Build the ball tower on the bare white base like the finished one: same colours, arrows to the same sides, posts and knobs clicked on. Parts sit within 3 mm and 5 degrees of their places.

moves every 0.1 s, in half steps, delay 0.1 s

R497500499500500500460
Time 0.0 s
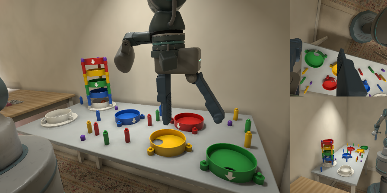C517 R511540331500600500410500543090e432423332

R497500512500500500460
R499498534500500500460
R499500567500500500473
R500506598
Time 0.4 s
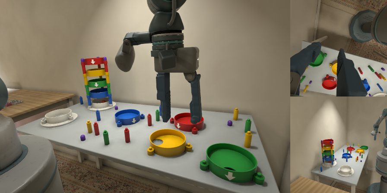C517 R511540336500600500410500543050e432423333

R500514620
R501518626502500499500
R500520629
R500522629
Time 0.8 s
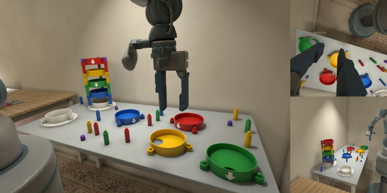C517 R511543360500600499410500543042e435425341

R500522629
R501524628
R500524629
R500526629
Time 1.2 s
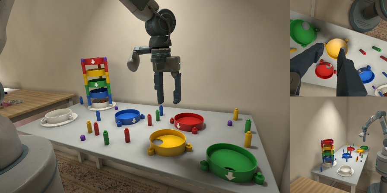C517 R512547387500600499410500543042e440429352

R499526627
R501526626
R501528628
R501530628
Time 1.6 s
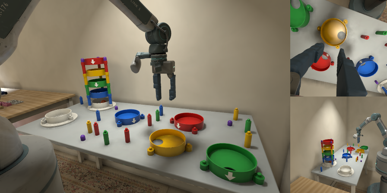C517 R512552413500600499410500543042e446436366

R501532626
R501532626
R501532626
R501534626
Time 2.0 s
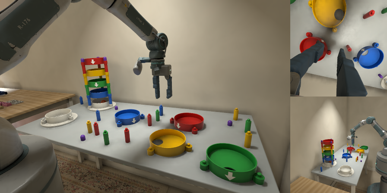C517 R512559440499600499410500543042e451448381

R501538626
R502542623
R502546615
R501550604
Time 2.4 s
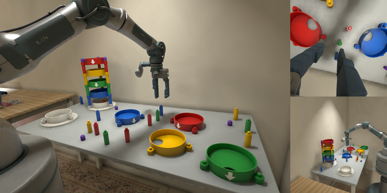C517 R513567465499600499410500543042e454466397

R501548580
R499542549
R501526521
hold
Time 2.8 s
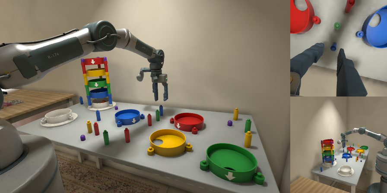C517 R513576480500600499410500543042e456486408

hold
hold
R497502499
hold
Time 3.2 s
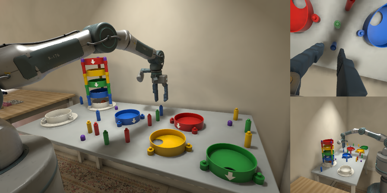C517 R513576480500600500410500543042e456487408

hold
R496502497
hold
R496500497
hold
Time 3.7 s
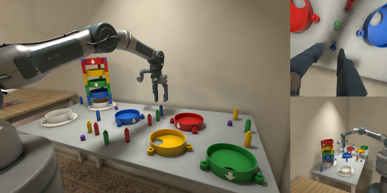C517 R513577480500600500410500543042e456487408

hold
R500522500
R503542501
R505562497
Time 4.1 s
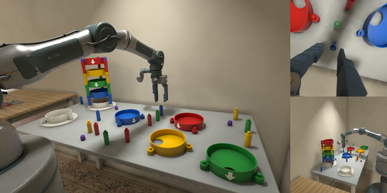C517 R513578481500600500410500543042e456488408

R505562496
R504552494
R503536496
R500518496
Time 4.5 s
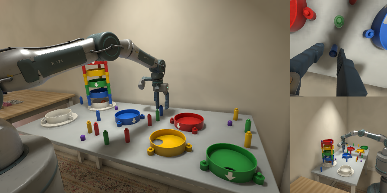C517 R515590480500600500410500543042e458496409

hold
hold
R497500499
R497500499500500500460
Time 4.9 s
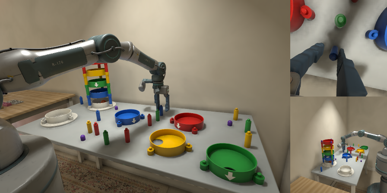C517 R515592480500600500410500543042e459497410

R497500499500500500460
R497500499502500499460
R496502497501500497474
R496498497
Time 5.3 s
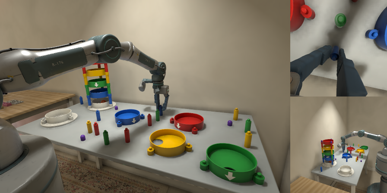C517 R515592480500600500410500543020e459497410

R494480496
R487458495500502500500
R461436488
R431428480500502500500
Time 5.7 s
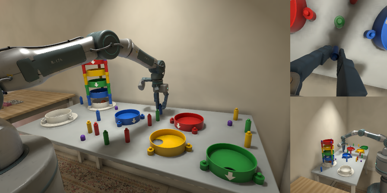C517 R514588480501600500410500543020e458492409

R402432472500502500500
R386446467
R379460462498502501500
R376468461
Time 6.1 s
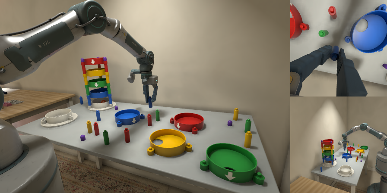C517 R496575475501600501411501545020e447467404

R374476462499504503500
R372480463
R373484462
R371486461498502501500
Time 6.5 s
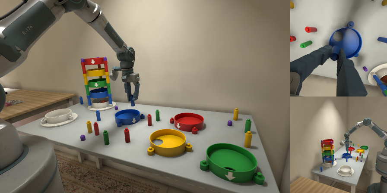C517 R471569467501600501412501547020e432450398

R371488461498504501500
R371490462
R373494462499502503500
R373496462499502503500
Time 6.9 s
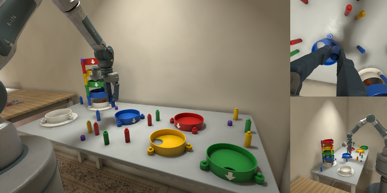C517 R444566459502600500412501548020e418439392

R372498463499502503500
R372500464499502503500
R374504463499502503500
R373506462501504502500
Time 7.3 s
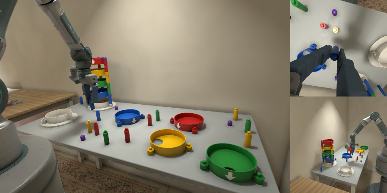C517 R418565451501600500413501550020e406433386

R372508462
R371510462499502503500
R374514463499502503500
R375518465
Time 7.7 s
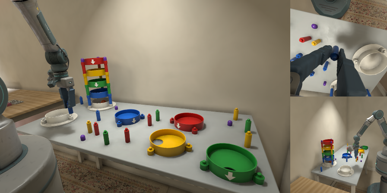C517 R392566443501600501414501551020e394430382

R382524466499502503500
R395530470
R428534478499502503500
R457534487
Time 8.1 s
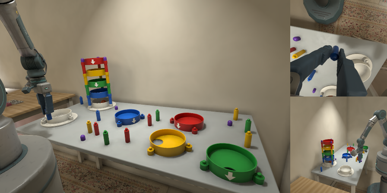C517 R368571436501600500415501553020e383430381

R482522494
hold
hold
R500500500
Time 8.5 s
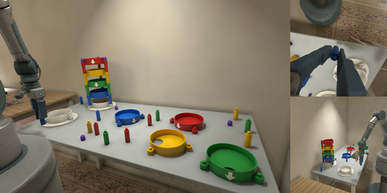C517 R363575435500600500415500553020e379432384

hold
hold
hold
R503500498
hold
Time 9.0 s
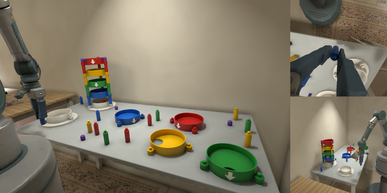C517 R362575435500600500415500553020e379432384

hold
hold
B500501500
B504507500
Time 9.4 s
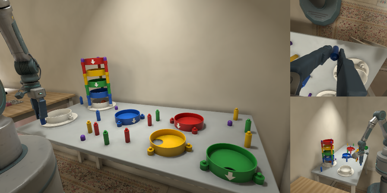C517 R363575435500600500415500553020e379432384

B511519500
B519533500
B526544500
B530550500
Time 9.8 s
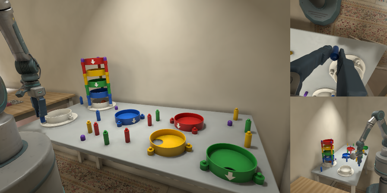C517 R357575444500600500415500553020e375432391

B530551500
B528549500
B524542500
B519531500
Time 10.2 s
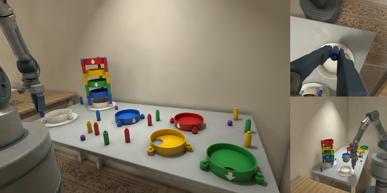C517 R343575464500600500415500553020e361432410

B511518500
hold
hold
hold
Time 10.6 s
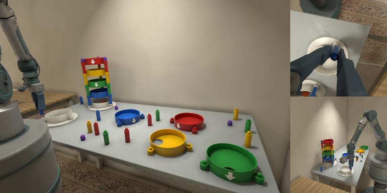C517 R339575470500600500415500553020e356432419

hold
hold
R499492498
R499488498
